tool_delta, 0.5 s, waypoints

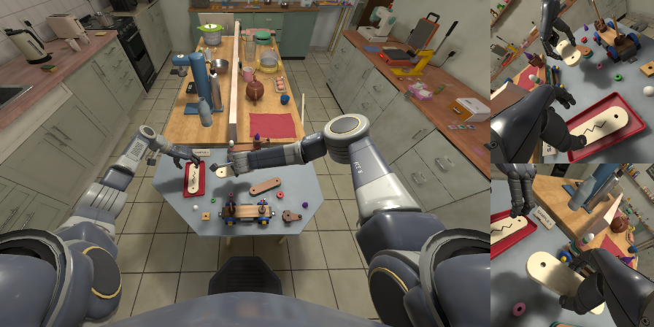R -47 652 429, 0 100 0, -23 0 97, 49, tips 15 15 124, 24 79 125, 7 79 125, -10 42 56, -22 42 51. L -279 666 456, 0 100 0, -99 0 -15, 61, tips 15 -9 124, 24 -84 125, 6 -85 125, -10 -40 66, -22 -39 59. Base. Head 0 54. Camera 794, 0 82 58, 100 0 0

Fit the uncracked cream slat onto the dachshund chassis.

R496435448500500511485t502529493i498484497m499485496r500500500l500500500 L570487448500500490501t500500500i500500500m500500500r500500500l500500500 B500500500 E500500
